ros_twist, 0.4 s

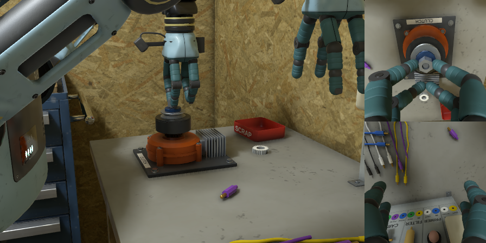R 545 -61 217, 0 0 -100, 0 100 0, 112, tips 19 -66 131, 19 66 131, -19 66 131, -19 -66 131. L 368 222 133, 0 0 -100, -12 99 0, 18, tips 19 17 130, 19 -17 131, -19 -6 127, -19 8 127. Base. Camera 279 -624 313, 10 96 -26, 99 -11 -2

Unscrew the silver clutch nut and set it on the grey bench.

right_twist: {linear: {x: 0.000, y: 0.000, z: 0.000}, angular: {x: 0.00, y: 0.00, z: 0.00}}
right_gripper: {position: 0.112}
right_thumb: {thumb_x: 0.000, thumb_y: 0.000, thumb_z: 0.000}
right_index: {index_x: 0.000, index_y: 0.000, index_z: 0.000}
right_middle: {middle_x: 0.000, middle_y: 0.000, middle_z: 0.000}
right_ring: {ring_x: 0.000, ring_y: 0.000, ring_z: 0.000}
left_twist: {linear: {x: -0.020, y: -0.034, z: 0.000}, angular: {x: 0.00, y: -0.01, z: -2.17}}
left_gripper: {position: 0.029}
left_thumb: {thumb_x: -0.002, thumb_y: 0.008, thumb_z: 0.004}
left_index: {index_x: 0.000, index_y: -0.009, index_z: 0.001}
left_middle: {middle_x: 0.000, middle_y: -0.032, middle_z: 0.011}
left_ring: {ring_x: 0.000, ring_y: 0.028, ring_z: 0.011}
cmd_vel: {linear: {x: 0.000, y: 0.000}, angular: {z: 0.000}}
